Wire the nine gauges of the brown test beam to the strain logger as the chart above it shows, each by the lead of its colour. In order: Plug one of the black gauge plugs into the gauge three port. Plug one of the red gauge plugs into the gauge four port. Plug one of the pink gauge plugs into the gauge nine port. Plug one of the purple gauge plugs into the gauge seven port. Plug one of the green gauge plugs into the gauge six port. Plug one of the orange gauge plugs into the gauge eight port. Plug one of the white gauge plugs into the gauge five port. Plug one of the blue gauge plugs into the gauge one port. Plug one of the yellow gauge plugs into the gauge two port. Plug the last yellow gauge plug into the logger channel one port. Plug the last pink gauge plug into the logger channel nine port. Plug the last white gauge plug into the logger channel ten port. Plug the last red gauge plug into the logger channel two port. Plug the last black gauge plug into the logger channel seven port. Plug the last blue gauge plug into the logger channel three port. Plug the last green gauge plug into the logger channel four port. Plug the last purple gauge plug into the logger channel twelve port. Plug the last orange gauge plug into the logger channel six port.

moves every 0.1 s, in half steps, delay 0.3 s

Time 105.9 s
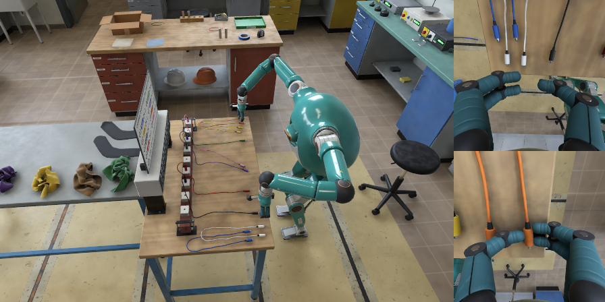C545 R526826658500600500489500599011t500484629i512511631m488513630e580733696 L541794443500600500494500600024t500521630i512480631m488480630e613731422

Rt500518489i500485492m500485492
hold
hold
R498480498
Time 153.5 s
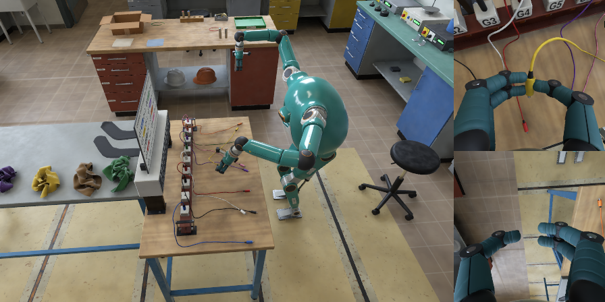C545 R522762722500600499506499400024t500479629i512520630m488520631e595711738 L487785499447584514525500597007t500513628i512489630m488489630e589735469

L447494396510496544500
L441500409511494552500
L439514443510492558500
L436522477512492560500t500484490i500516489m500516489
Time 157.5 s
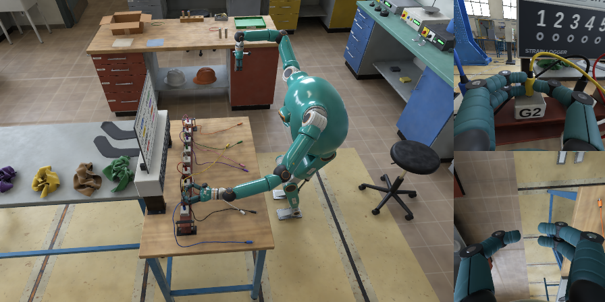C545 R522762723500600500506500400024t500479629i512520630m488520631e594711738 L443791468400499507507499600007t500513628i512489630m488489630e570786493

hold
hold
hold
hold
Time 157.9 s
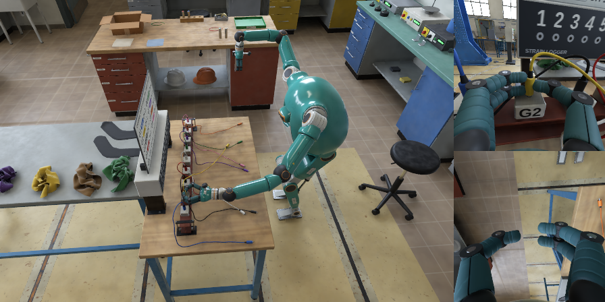C545 R522762723500600500506500400024t500479629i512520630m488520631e594711738 L443791468400499507507499600007t500513628i512489630m488489630e570786493

hold
L500518498
L500524498
L500528498
L500530498
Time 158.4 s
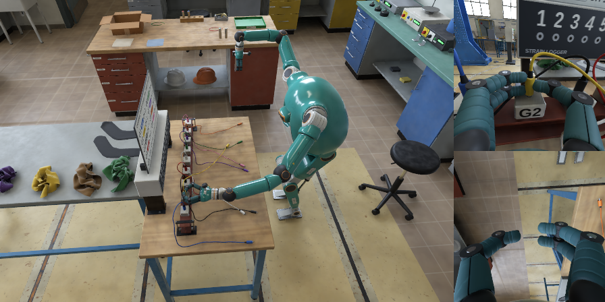C545 R522762723500600500506500400024t500479629i512520630m488520631e594711738 L443791468400499507507499600007t500513628i512489630m488489630e570786493

L502532498494500497500
L502532500488500496500
L502534500486498498500
L502532498488498498500
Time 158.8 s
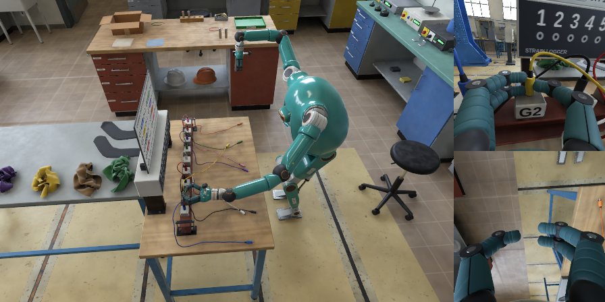C545 R522762723500600499506500400024t500479629i512520630m488520631e594711738 L443791468400498507507499600007t500513628i512489631m488489630e569787494

L502532498492500497500
L501532496
L501532496
L501534496
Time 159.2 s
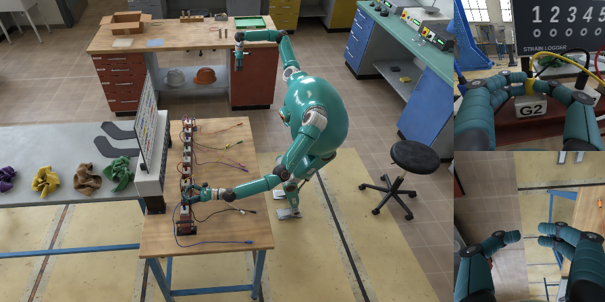C545 R522762723500600499506499400024t500479629i512520630m488520631e594711738 L443792468400499507506509599007t500513628i512489631m488489630e569787494

hold
L503536496
hold
hold
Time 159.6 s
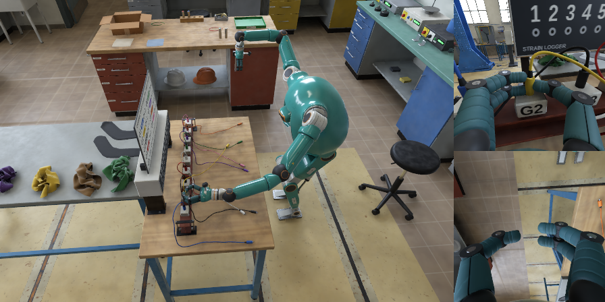C545 R522762723500600499506499400024t500479629i512520630m488520631e594711738 L443792468400499507507510599007t500513628i512489631m488489630e569787495

hold
L498504502t500483489m500515491
L499504504t500491494i500508494m500508495
Lt500502500i500497498m500497499
L501504504t500508502i500492500m500491500
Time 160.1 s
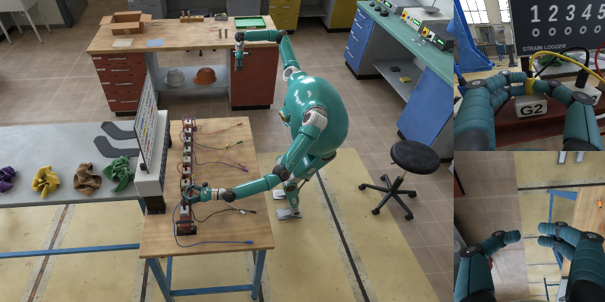C545 R522762723500600499506500400024t500479629i512520630m488520631e594711738 L443792469400500507506510599007t500513628i512489631m488489630e570787494

Lt500509502i500491500m500491500
Lt500508502i500492501m500492501
Lt500503501i500497501m500494501
hold
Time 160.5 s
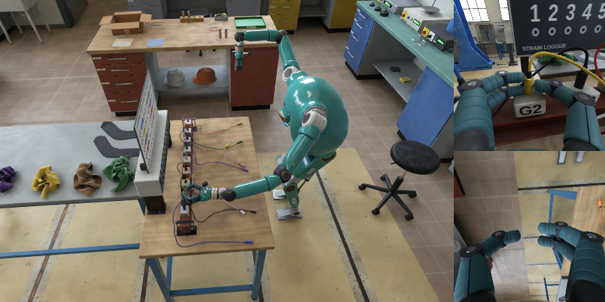C545 R522762722500600500506500400024t500479629i512520630m488520631e594711738 L443792469400500507507510599016t500517628i512484630m488484630e571787493

L500504498t500499500i500501500
Lm500499500
hold
Lm500501500
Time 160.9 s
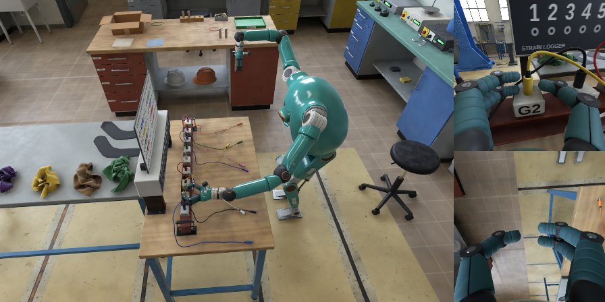C545 R522761722500600500506500400024t500479629i512520630m488520631e595711738 L443792469400500507507510599026t500522630i512479631m488478631e571788493

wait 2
L537496495m500501500
L572490491
L586486491500500502500m500501500
L586482493m500501500
L583484495
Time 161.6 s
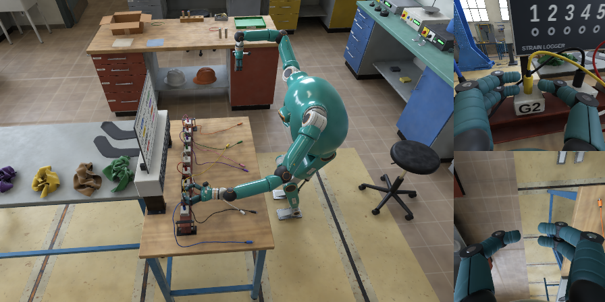C545 R522762723500600500506500400024t500479629i512520630m488520631e595711738 L446792469400500507507509599025t500521630i512479631m488478631e575789491

L575486496500500500500
L545492496
L514498498
hold
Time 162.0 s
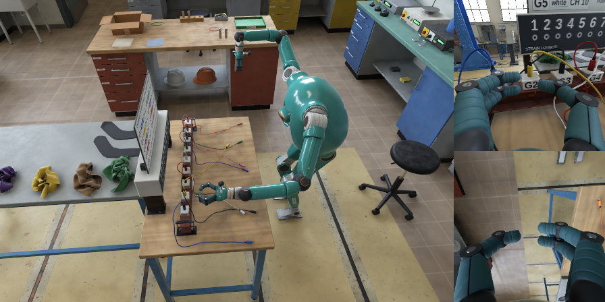C545 R522762722500600499506499400024t500479629i512520630m488520631e595711738 L467788467400500506506510599024t500521630i512479631m488480631e601788479

hold
L500500500
hold
hold
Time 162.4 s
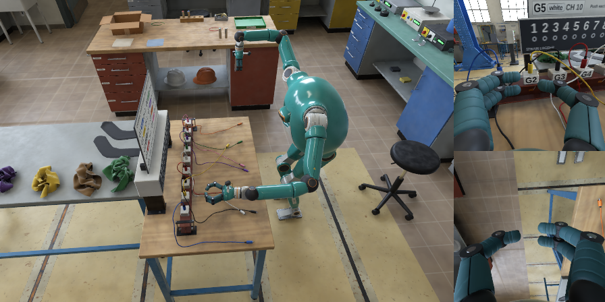C545 R522762722500600500506500400024t500479629i512520630m488520631e594711738 L471788467400500506506510599024t500521630i512479631m488480631e602788478

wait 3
L500500502
hold
hold
L500500500
hold
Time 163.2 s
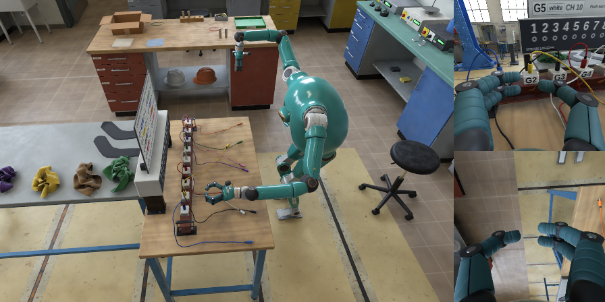C545 R522762722500600500506500400024t500479629i512520630m488520631e594711738 L471788467400500506506510599024t500521630i512479631m488480631e603788478

hold
L497498510498502502500
L490494531494508501500e492496501
L482488560488516502500e484494500
L476480592481526504500e475498505
L473476624475534507500e465500507
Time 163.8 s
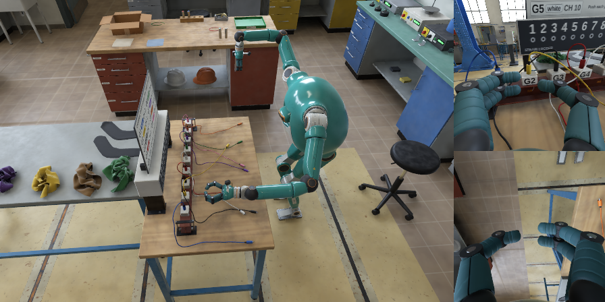C545 R522762722500600500506500400024t500479629i512520630m488520631e594711738 L470787469400500508508511599024t500521630i512479631m488480631e602788478

L475468654468542512500e456496510
L486464682462550515500
L499458702455558520500
L518458712448562525500e437486520
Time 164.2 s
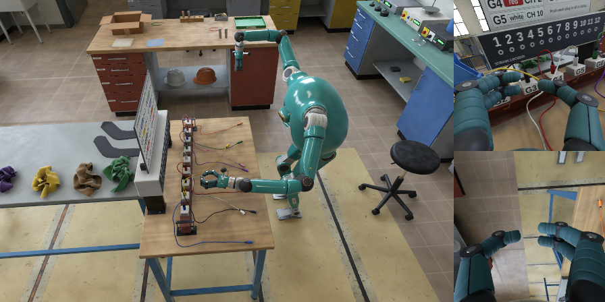C545 R522762722500600500506500400024t500479629i512520630m488520631e594711738 L465783493404499529528528592024t500521630i512479631m488480631e597788479

L541458723443568533500e431474519
L567464723440574540500e426472522
L593474712439578546500e426470528
L613482695438580554500e425462530
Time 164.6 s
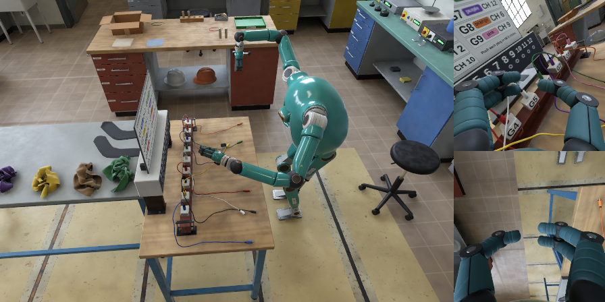C545 R522762722500600500506500400024t500479629i512520630m488520631e594711738 L469773545431503572554568549024t500521630i512479631m488480631e580784484

L630492675439584561500e425454534
L635510639441582563500e429450535
L639518611443586567500e430442537
L635528577445586565500e436438540
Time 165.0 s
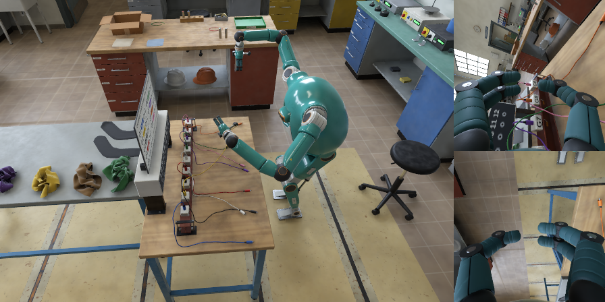C545 R522762722500600500506500400024t500479629i512520630m488520631e594711738 L494770589477525594529594482024t500521630i512479631m488480631e564776491

L625534547447586564500e442432539
L609540519449584562500e449430538
L589540496452580556500e457432539
L571536479453576550500e463432537
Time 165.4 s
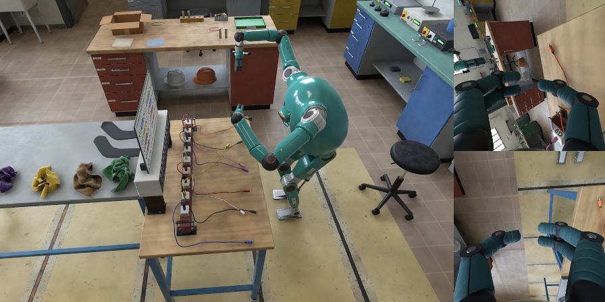C545 R522762722500600500506500400024t500479629i512520630m488520631e594711738 L521775606510556582468580449024t500521630i512479631m488480631e554767497

L555530467455572547500e469434534
L538524459460564539500e476440529
L526518455463556533500e482444528
L516512456464550527500e486450526
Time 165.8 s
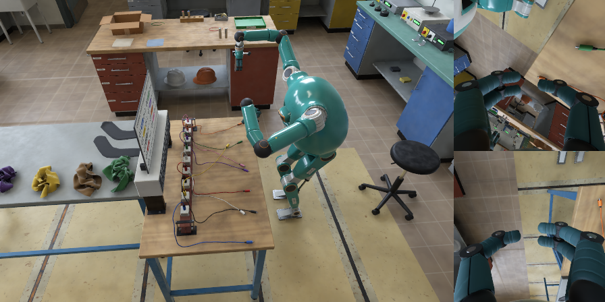C545 R522762722500600500506500400024t500479629i512520630m488520631e594711738 L541786602518590541410532469024t500521630i512479631m488480631e543748507

L509506463469542522500e489456525
L504502468476532517500e494464517
L501500474482524514500e496476512
L500498484487516508500e497482510
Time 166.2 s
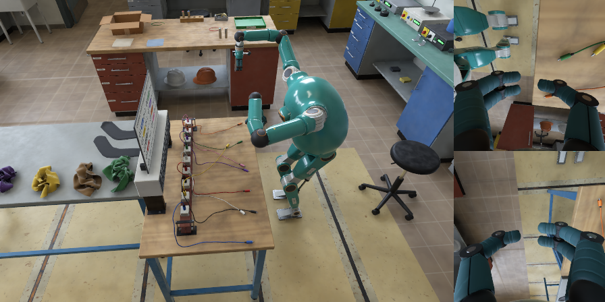C545 R522762722500600500506500400024t500479629i512520630m488520631e595711738 L545789592506599510400506502024t500521630i512479631m488480631e539737512

L501502492
L500500498498502502500
hold
hold
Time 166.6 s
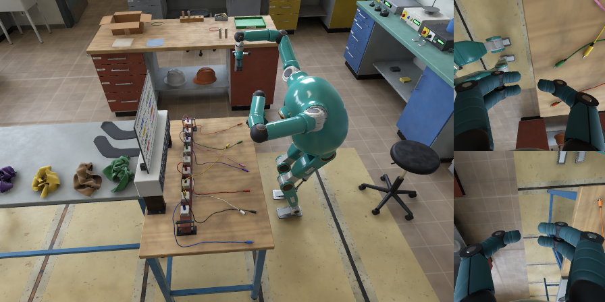C545 R522762722500600500506500400024t500479629i512520630m488520631e594711738 L545789588500600500401500515024t500521630i512479631m488480631e539733514

hold
B506504494
B517510483
B530517471
B541522462
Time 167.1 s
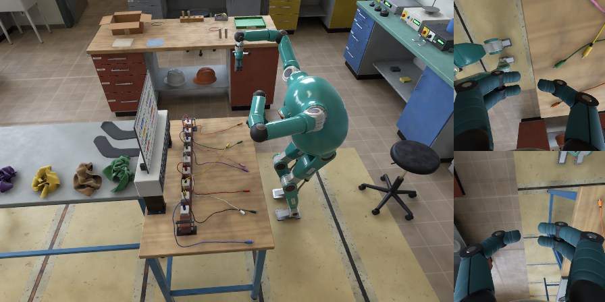C545 R522762723500600500506500400024t500479629i512520630m488520631e594711738 L545789588500600500401500515024t500521630i512479631m488480631e537733514

B547526456
B550527453
B549526453
B543523458
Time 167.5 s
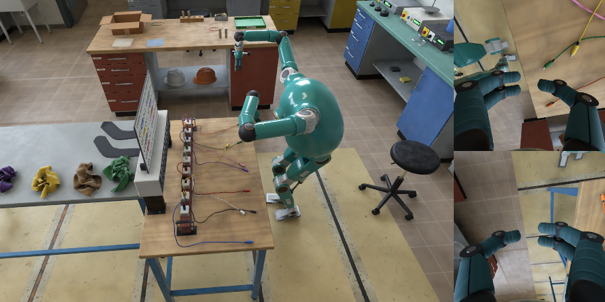C545 R519762723500600500496500400024t500479629i512520630m488520631e593711731 L529789587500600500403500525024t500521630i512479631m488480631e512733514

B535519467
B523513478
B510506489
hold
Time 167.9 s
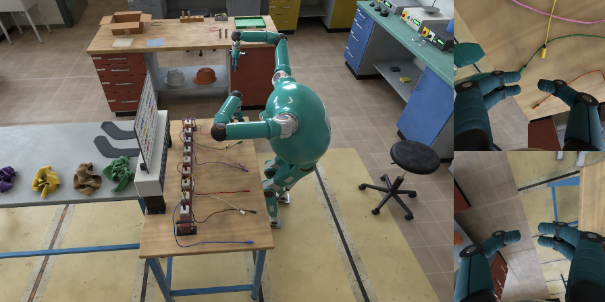C545 R516762725500600500484500401024t500479629i512520630m488520631e591711724 L509789588500600500407500536024t500521630i512479631m488480631e488733518

hold
hold
hold
hold
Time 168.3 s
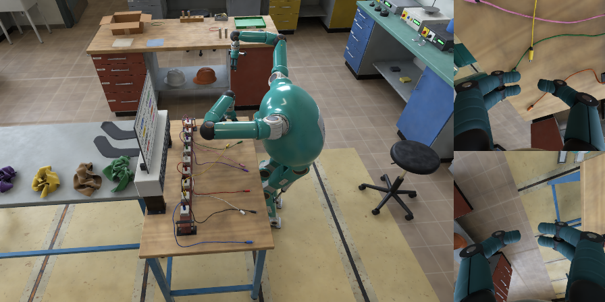C545 R516762726500600500480500402024t500479629i512520630m488520631e590711722 L503789590500600500409500540024t500521630i512479631m488480631e478733520

hold
hold
L494526499500504500500
L486556498500506500500
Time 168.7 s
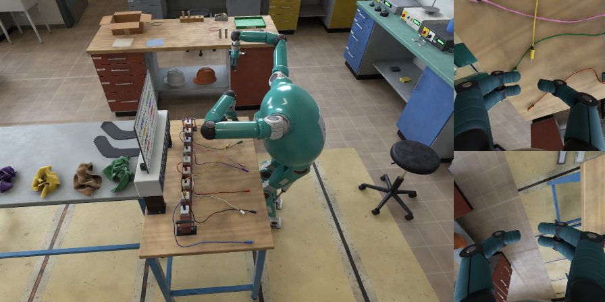C545 R516762726500600500480500402024t500479629i512520630m488520631e590711722 L503789590500600500408500540024t500521630i512479631m488480631e478733520

L488582498500506500500
L494594499502506500500
L500584498
L500558498
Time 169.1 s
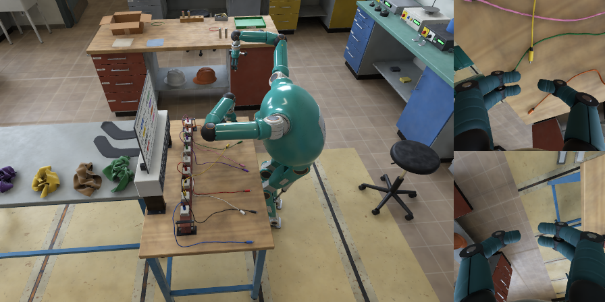C545 R516762726500600500480500402024t500479629i512520630m488520631e590711722 L501797589500600500410500543024t500521630i512479631m488480631e478740519

L500532500500500502500
hold
hold
hold
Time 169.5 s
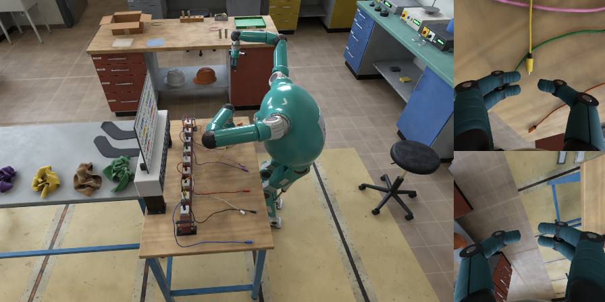C545 R516762726500600500480500402024t500479629i512520630m488520631e590711722 L501813589500600500411500545024t500521630i512479631m488480631e478749519

hold
L493512493
L487528488
L489542489
L491548493
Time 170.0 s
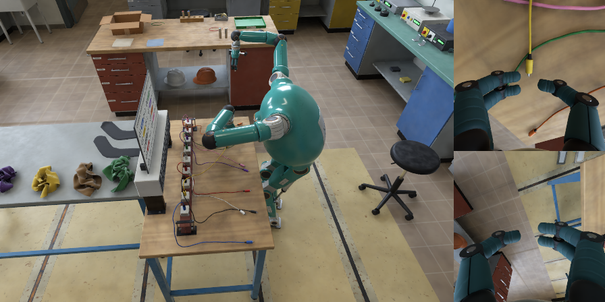C545 R516762726500600500480500402024t500479629i512520630m488520631e590711722 L501814589499600500411499545024t500521630i512479631m488480631e479750518

L492534499
L489510505500498500500
L489500507500494500500
L489500507500492500500
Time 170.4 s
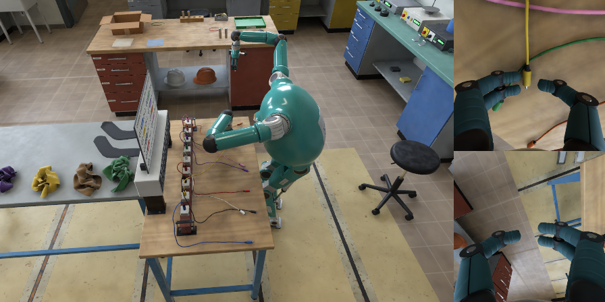C545 R516762726500600500480500402024t500479629i512520630m488520631e590711722 L498823587500600500411500545024t500521630i512479631m488480631e480755516

L487506506500492500500
L489514505500492500500
L494514501
L496508499
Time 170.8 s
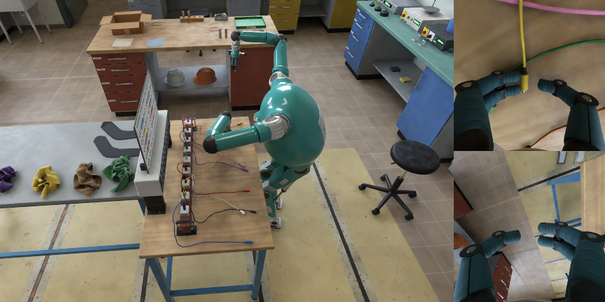C545 R516762726500600500480500402024t500479629i512520630m488520631e590711722 L496824588500600500409500541024t500521630i512479631m488480631e480755517

Li500501500
hold
hold
Li500502500
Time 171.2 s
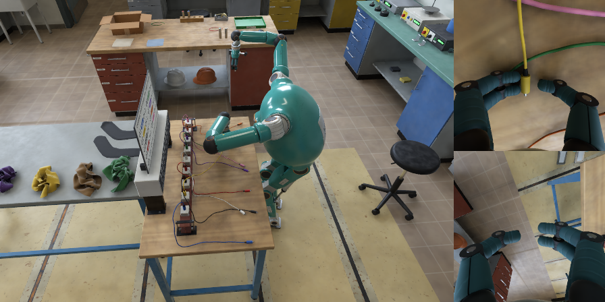C545 R516762726500600500480500402024t500479629i512520630m488520631e590711722 L495825589500600500408500538024t500521630i512479630m488480630e480756517

hold
Lt500501500
Lm500501500
hold
Li500502500
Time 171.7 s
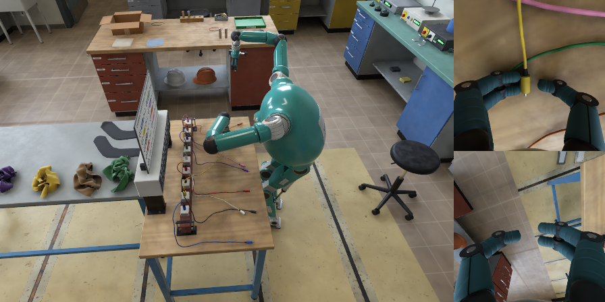C545 R516762726500600500480500402024t500479629i512520630m488520631e590711722 L495825589500600500408500538024t500521629i512479630m488480630e480756517

L499502496
L497500494
hold
Li500501501m500499500
L500502500
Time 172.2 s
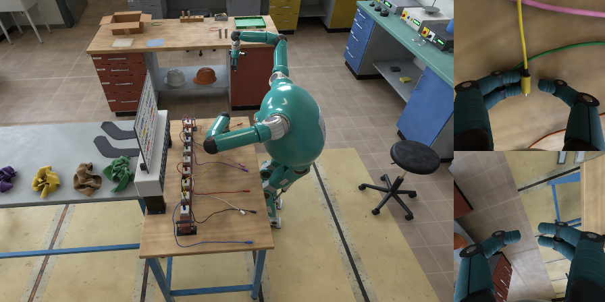C545 R516762726500600500480500402024t500479629i512520630m488520631e590711722 L495825588500600500408500538024t500521629i512480630m488480630e480756517

L500504500t500496500i500505500m500504500
Lt500495500
Lt500495500i500505500m500505500
Lt500496500i500505500m500505500
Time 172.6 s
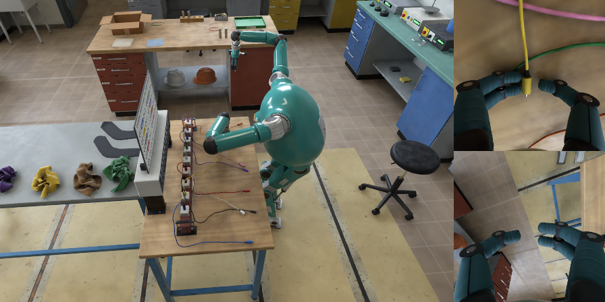C545 R516762726500600500480500402024t500479629i512520630m488520631e590711722 L494825588500600500408500538024t500522629i512481631m488480630e480756516

Lt500497500i500505500m500505500
Lt500497500m500505500
Lt500499500i500505500m500505500
Lt500497498i500503499m500503499
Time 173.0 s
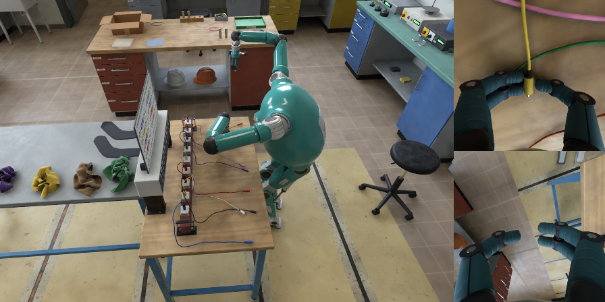C545 R516762726500600500480500402024t500479629i512520630m488520631e590711722 L494826588500600500408500538013t500516629i512485630m488486630e480756516

Lt500489493i500510495m500509495
Lt500482488i500515491m500514491
Lt500481487i500516491m500516490
Li500516491
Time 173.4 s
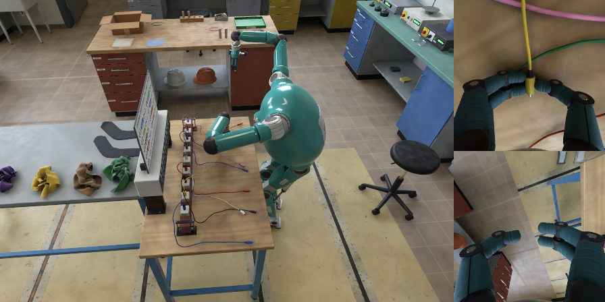C545 R516762726500600500480500402024t500479629i512520630m488520631e590711722 L494825588500600500408500538010t500515629i512487630m488489631e480756516

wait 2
Lt500485490i500514493m500514492
L498500500t500493496i500506497m500505497
Lt500504501i500496500m500495500
Lt500508502i500492501m500491501
Lt500509502i500491501m500491501
Lt500507501i500492502
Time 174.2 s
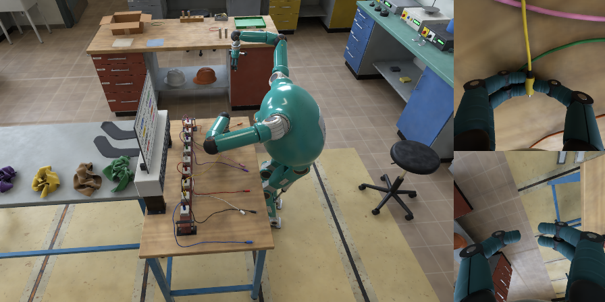C545 R516762726500600500480500402024t500479629i512520630m488520631e590711722 L494825588500600500408500538008t500513628i512488630m488488630e480756516

Li500494501
Lt500503500i500496501m500497500
Lm500498500
Lt500501500
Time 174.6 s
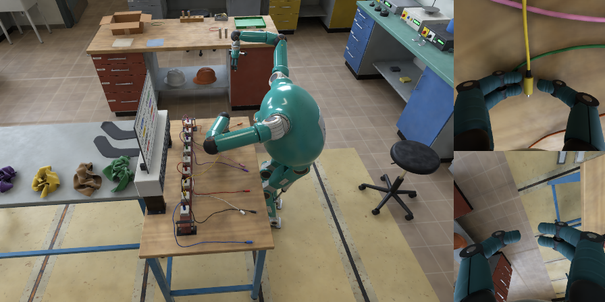C545 R516762726500600500480500402024t500479629i512520630m488520631e590711722 L494825588500600500408500538024t500521630i512480630m488480631e480756516

Lt500499500i500499501
Lt500497499i500500501m500501500
Lt500494498i500503499m500503499
L500502500t500493497i500505498m500505498
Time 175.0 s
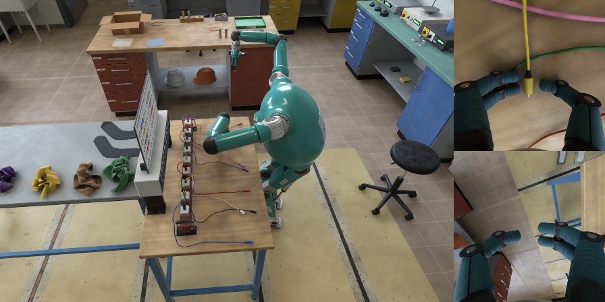C545 R516762726500600500480500402024t500479629i512520630m488520631e590711722 L494825588500600500408500538028t500523629i512478630m488479630e480756516

L500504498t500492496i500506497m500507497
Lt500488494i500511495m500510495
L498502500t500502503i500501502m500501502
Lt500507504m500497503
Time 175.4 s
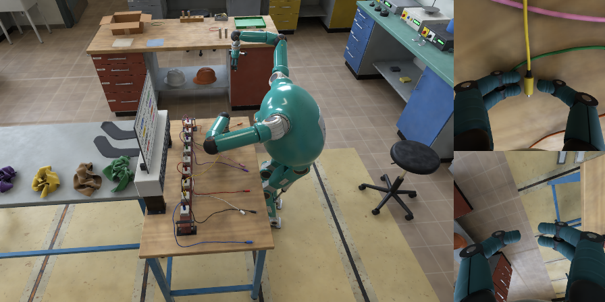C545 R516762726500600500480500402024t500479629i512520630m488520631e590711722 L494826588500600500408500538019t500517627i512481629m488482629e480756516

Lt500499501i500503501m500503501
Lt500488493i500510496m500511495
Lt500481488i500515493m500516492
Lt500483490i500514493m500515493
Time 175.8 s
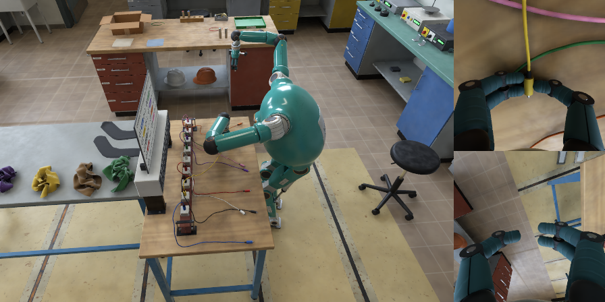C545 R516762726500600500480500402024t500479629i512520630m488520631e590711722 L494826588500600500408500538015t500517628i512484629m488485629e480756516

Lm500514493
Li500514494
Lt500484490i500515493m500515492
hold
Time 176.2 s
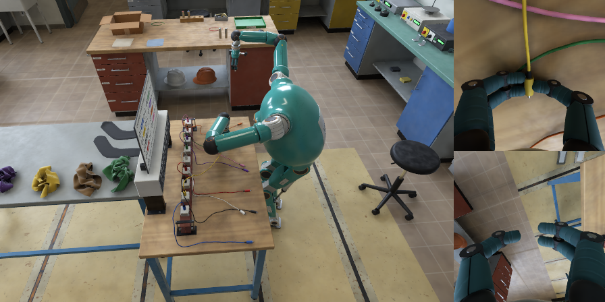C545 R516762726500600500480500402024t500479629i512520630m488520631e590711722 L494826588500600500408500538007t500512627i512487628m488488629e480756516

hold
L498478500
L496450497
L493416491e496442485
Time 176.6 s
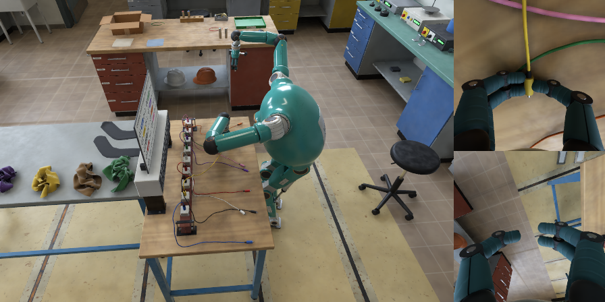C545 R516762726500600500480500402024t500479629i512520630m488520631e590711722 L494826588500600500408500538007t500512627i512487629m488488629e480756516

L490392481e499426476
L484386472e505426460
L477390461500498498500e514432453
L470394450500494498500e522436442
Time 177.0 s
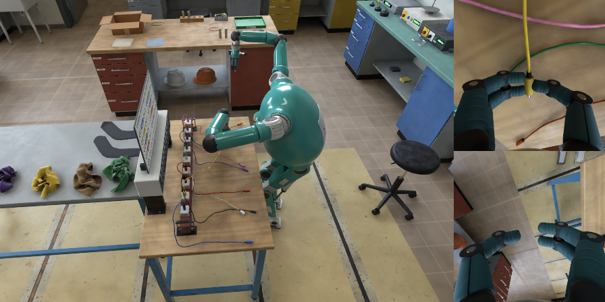C545 R516762726500600500480500402024t500479629i512520630m488520631e590711722 L493812586499600500408499538007t500512627i512487629m488488629e479744513

L466400441500486500500e529444437
L459412430500466500500e537452432
L454422421500450498500e546454429
L453438415498442498500e550462428
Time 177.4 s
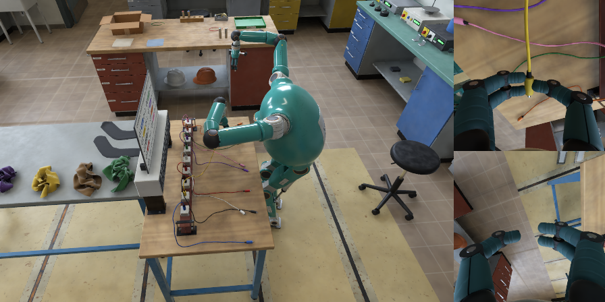C545 R516762726500600500480500402024t500479629i512520630m488520631e590711722 L488788576500600501406499535007t500512627i512487629m488488629e484731500

L450450409498438500500
L448460402500438500500
L449468400500438500500
L447474396498440500500
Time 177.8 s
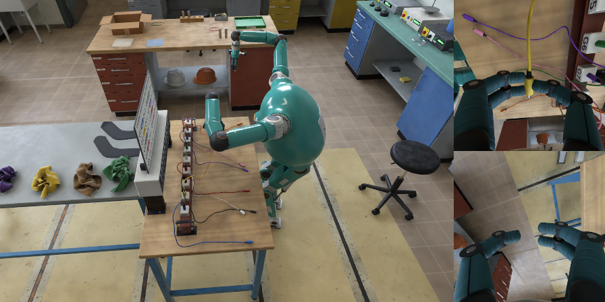C545 R516762726500600500480500402024t500479629i512520630m488520631e590711722 L478772559500600501400500497007t500512627i512487629m488488629e495722484

L446478392498442500500
L446486394498444500500
L446490392498446502500
L446494390500448502500e531490480
